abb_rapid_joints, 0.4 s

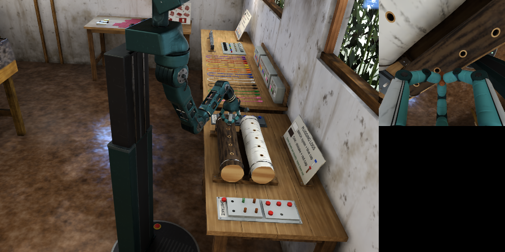R joints -72 22 100 -19 -87 -156, 252 428 174, 0 -1 -100, -73 -68 1, 7, tips 0 -11 135, 10 6 136, -11 6 135. Torso joints 764. Base. Camera 533 -1090 1063, -27 81 -51, 94 35 5
MoveAbsJ [-72.4,22.0,100.4,-18.5,-86.9,-155.7], vmax, fine, tool0;
g_MoveTo 7.2;
Set_thumb [0.0,-11.5,135.1];
Set_index [10.3,5.9,135.6];
Set_middle [-10.7,6.2,135.3];
Set_torso [763.8];
Set_base [0.0,0.0,0.0];

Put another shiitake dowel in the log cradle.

MoveAbsJ [-73.3,23.0,96.6,-18.1,-83.9,-154.9], vmax, fine, tool0;
g_MoveTo 0.0;
Set_thumb [0.0,-7.5,132.9];
Set_index [2.9,1.3,130.4];
Set_middle [-3.4,1.6,130.1];
